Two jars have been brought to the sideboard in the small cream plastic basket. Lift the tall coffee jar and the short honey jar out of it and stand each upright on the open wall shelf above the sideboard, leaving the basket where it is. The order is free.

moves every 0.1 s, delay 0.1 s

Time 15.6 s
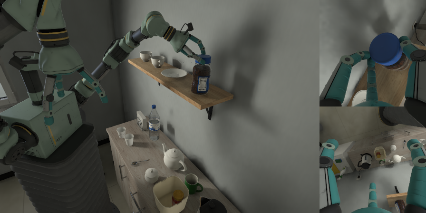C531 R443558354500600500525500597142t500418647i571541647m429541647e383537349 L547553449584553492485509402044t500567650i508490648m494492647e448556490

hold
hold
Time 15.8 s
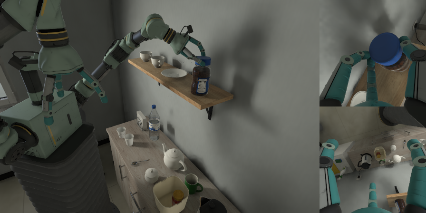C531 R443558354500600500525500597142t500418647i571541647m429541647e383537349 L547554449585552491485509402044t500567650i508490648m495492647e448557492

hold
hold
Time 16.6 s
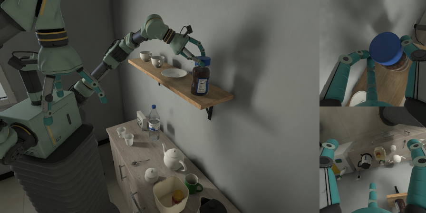C531 R443558354500600500525500597142t500418647i571541647m429541647e383537349 L547554449585552491484508402051t500573649i511488647m493491646e448557492

Li504500499m493499499
Lt500501499i502500499m493498500
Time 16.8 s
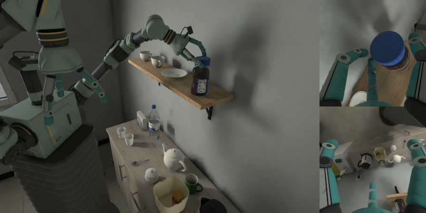C531 R443558354500600500525500597142t500418647i571541647m429541647e383537349 L547555449585553491485509402064t500587644i516489648m489491647e448557493

Lt500494502
Lt500492503i501501500
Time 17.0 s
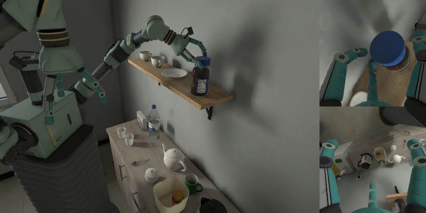C531 R443558354500600500525500597142t500418647i571541647m429541647e383537349 L547555449585553492484509402070t500590643i517488647m485490646e448558493

hold
Lt500497501
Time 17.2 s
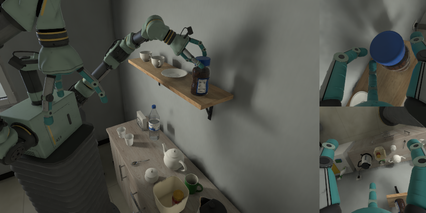C531 R443558354500600500525500597142t500418647i571541647m429541647e383537349 L547555449585553492484509402068t500585645i518489647m482490646e448557493

hold
hold
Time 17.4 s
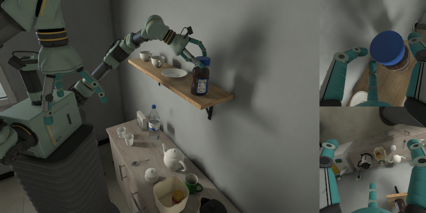C531 R443558354500600500525500597142t500418647i571541647m429541647e383537349 L547555449585553492484509402067t500582646i518489647m482489646e448557493

Lt500499500
hold
L497499500
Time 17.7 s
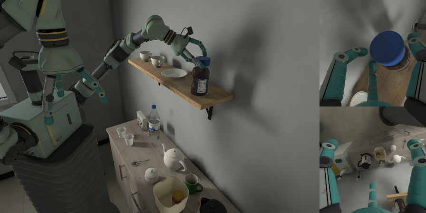C531 R443558354500600500525500597142t500418647i571541647m429541647e383537349 L547555449585553492484509402066t500581646i518489647m482489646e448557493

hold
L497499500
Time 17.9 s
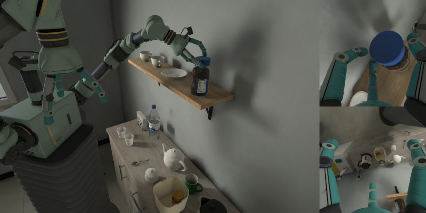C531 R443558354500600500525500597142t500418647i571541647m429541647e383537349 L547555449585553492484509402066t500581646i518489647m482489646e448557493

hold
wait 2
L490491502
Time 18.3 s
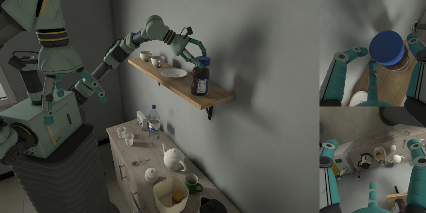C531 R443558354500600500525500597142t500418647i571541647m429541647e383537349 L547555449585553492484509402066t500581646i518489647m482489646e448557493

L481483503
L467475502
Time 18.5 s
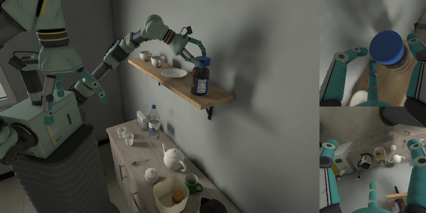C531 R443558354500600500525500597142t500418647i571541647m429541647e383537349 L546554449585553492485509402066t500581646i518489647m482489646e448557493

L457475499
L448486489
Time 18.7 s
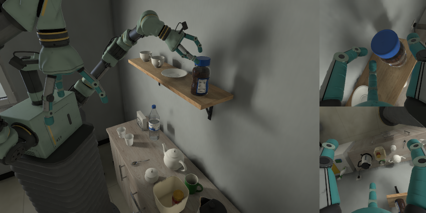C531 R443558354500600500525500597142t500418647i571541647m429541647e383537349 L540550449585552492484509402066t500581646i518489647m482489646e445554495

L445501479
L445514470
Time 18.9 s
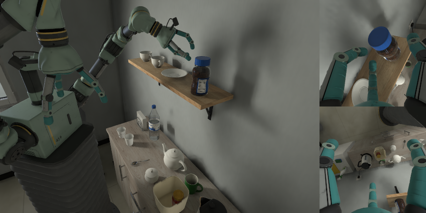C531 R442558354500600500525500597142t500418647i571541647m429541647e383537349 L528548446585552491484509402066t500581646i518489647m482489646e438550499

L448522468500500501500
L456532467500501502500
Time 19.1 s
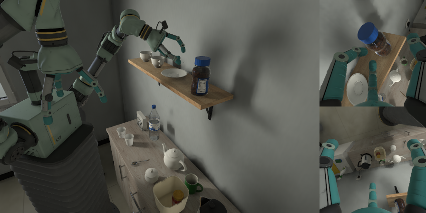C531 R442558354500600500525500597142t500418647i571541647m429541647e383537349 L520550442585552492485509402066t500581646i518489647m482489646e437549501

L465542467501502503500
L478550470501502504500
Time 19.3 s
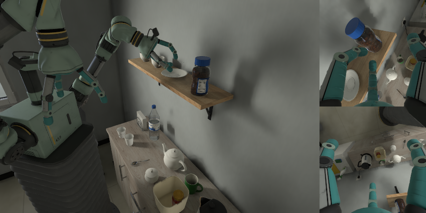C531 R443558354500600500525500597142t500418647i571541647m429541647e384537349 L513557435584553491484509402066t500581646i518489647m482489646e435547501

L489556474501502505500
L499560477501503506500
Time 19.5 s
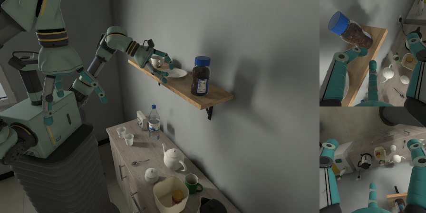C531 R443558354500600500525500597142t500418647i571541647m429541647e384537349 L509566430583555491483510402066t500581646i518489647m482489646e436548500

L504561479501503505500
L506561480501503505500
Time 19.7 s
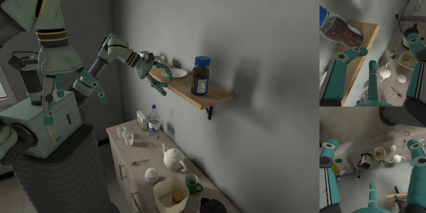C531 R443558354500600500525500597142t500418647i571541647m429541647e384537349 L510581424580558489480510403066t500581646i518489647m482489646e442552498

L506561480501503505500
L506561481501503505500
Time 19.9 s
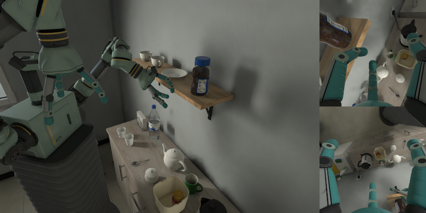C531 R443558354500600500525500597142t500418647i571541647m429541647e384537349 L511589422579560489479510403066t500581646i518489647m482489646e444554497

L506562482501503505500
L506562483501503505500
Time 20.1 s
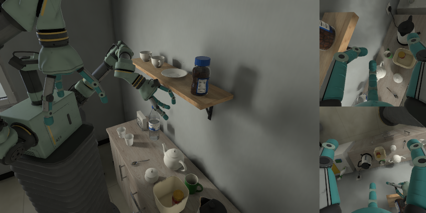C531 R443558354500600500525500597142t500418647i571541647m429541647e383537349 L512604417576564488476510403066t500581646i518489647m482489646e451561493

L506562485501504505500
L506563487501504505500
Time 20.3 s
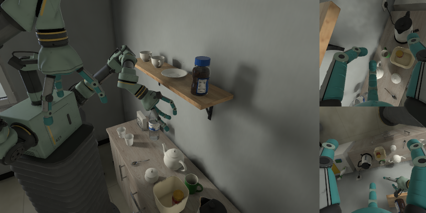C531 R443558354500600500525500597142t500418647i571541647m429541647e383537349 L513613415574565487475510404066t500581646i518489647m482489646e453563491

L506563489501503505500
L506563490501503505500
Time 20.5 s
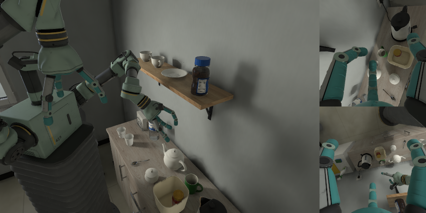C531 R443558354500600500525500597142t500418647i571541647m429541647e383537349 L515625412572568486472510405066t500581646i518489647m482489646e458569489

L506563492501503505500
L506564494501503505500
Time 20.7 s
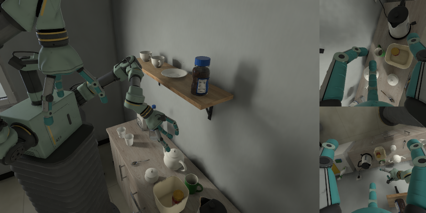C531 R443558354500600500525500597142t500418647i571541647m429541647e383537349 L516636410569570485470510405066t500581646i518489647m482489646e462576487

L506564496501503505500
L505564498501503505500
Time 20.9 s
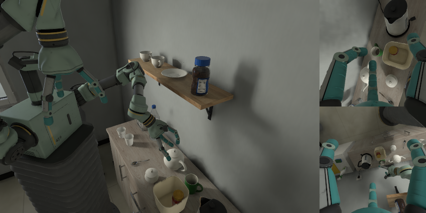C531 R443558354500600500525500597142t500418647i571541647m429541647e383537349 L517649409567573484468509406066t500581646i518489647m482489646e465583485

L505564500501503504500
L505564501501503504500
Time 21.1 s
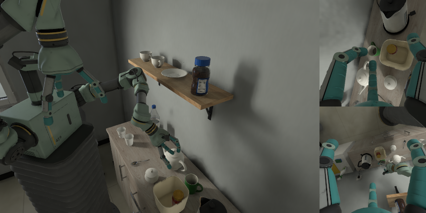C531 R443558354500600500525500597142t500418647i571541647m429541647e383537349 L519661409564575484466509406066t500581646i518489647m482489646e468590484

L506564502501503505500
L506564502501504505500
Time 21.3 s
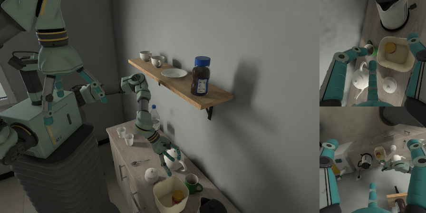C531 R443558354500600500525500597142t500418647i571541647m429541647e383537349 L520673409562577483464509407066t500581646i518489647m482489646e471598483

L505564502501504505500
L504561502501503504500
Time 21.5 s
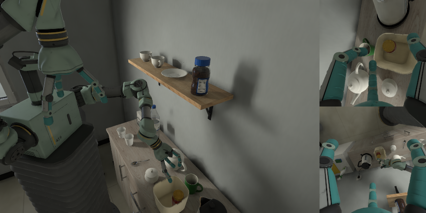C531 R443558354500600500525500597142t500418647i571541647m429541647e383537349 L521685409559579483462508408066t500581646i518489647m482489646e472607482

L504556502501502504500
L503544502501502503500
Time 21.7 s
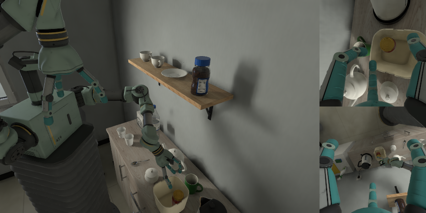C531 R443558354500600500525500597142t500418647i571541647m429541647e383537349 L522699409555581482460508409066t500581646i518489647m482489646e473619480

L502531502500502502500
L500516502500501501500
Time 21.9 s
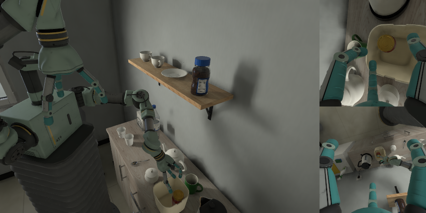C531 R443558354500600500525500597142t500418647i571541647m429541647e383537349 L523705409554582482459508409066t500581646i518489647m482489646e473622479

hold
hold
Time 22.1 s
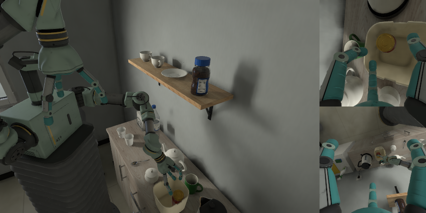C531 R443558354500600500525500597142t500418647i571541647m429541647e383537349 L523708409553583482458507410066t500581646i518489647m482489646e473625479

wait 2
Lt500498501i495503501m505503501
hold
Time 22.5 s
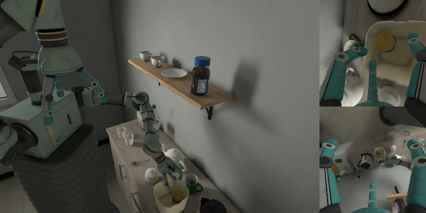C531 R443558354500600500525500597142t500418647i571541647m429541647e383537349 L523708409553583482458507410066t500581646i518489647m482489646e473625479

Li494504500m506504500
Li495503499m505503499
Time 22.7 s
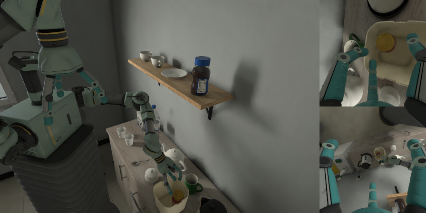C531 R443558354500600500525500597142t500418647i571541647m429541647e383537349 L523708409553583482458507410061t500580646i515491648m485491648e473625479

L499498500
hold
